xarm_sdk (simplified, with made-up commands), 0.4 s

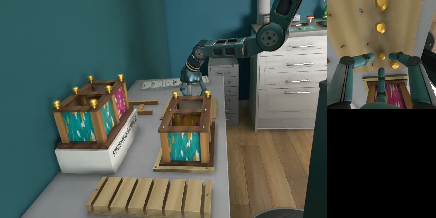R 446 243 58, 0 0 -100, -93 -38 0, 41, tips 0 -29 152, 25 15 152, -25 14 152. Base. Camera -560 735 525, 86 -30 -40, -37 -92 -11
arm.set_servo_cartesian([445.6, 242.8, 58.3, 179.8, -0.1, -67.8])
arm.set_gripper_position(237)
arm.move_thumb(0.0, -28.7, 152.0)
arm.move_index(25.3, 14.6, 152.4)
arm.move_middle(-25.0, 14.4, 152.4)
base.move(0.0, 0.0, 0.0)

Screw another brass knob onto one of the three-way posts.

arm.set_servo_cartesian([445.7, 244.3, 43.7, 179.8, -0.1, -67.3])
arm.set_gripper_position(197)
arm.move_thumb(0.0, -24.7, 152.0)
arm.move_index(21.3, 12.6, 152.4)
arm.move_middle(-21.0, 12.4, 152.4)
base.move(0.2, 0.0, 0.0)
